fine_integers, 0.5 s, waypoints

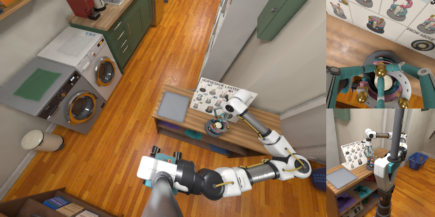R 479 -325 148, 0 0 -100, -25 -97 0, 23, tips 0 -18 199, 16 10 200, -15 9 199. Base. Camera 59 4 1011, 40 11 -91, 25 -97 -1
47863,-32500,14811,-31158,4012,67,2336,0,-1773,19883,1565,1040,19960,-1504,938,19932,0,0,0

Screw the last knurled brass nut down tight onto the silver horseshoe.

47759,-32501,14826,-28696,-12806,82,3016,0,-2068,19931,1831,1133,19958,-1862,1122,19934,9,-17,-1
